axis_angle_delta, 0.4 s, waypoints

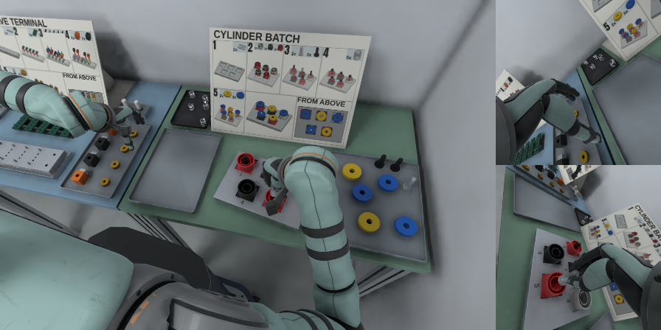R 369 -216 106, 0 -1 -100, 69 72 -1, 3, tips 13 31 104, 20 49 105, 5 44 104. L 403 180 131, 0 -1 -100, -96 -27 0, 76, tips 13 6 104, 17 -83 105, 3 -83 105. Base. Camera 74 -296 661, 50 24 -83, 32 -94 -8

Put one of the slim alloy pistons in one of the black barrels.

right position: 0.7 7.2 -0.5; rotation: 0.07 -0.01 1.00 7.3; gripper: 0.0; thumb: 0.1 1.0 -0.3; index: -0.2 -0.7 -0.2; middle: 0.0 -0.3 -0.2
left position: 0.0 0.0 0.0; gripper: 7.6; thumb: 0.0 0.0 0.0; index: 0.0 0.0 0.0; middle: 0.0 0.0 0.0
base: 0.0 0.0 0.0
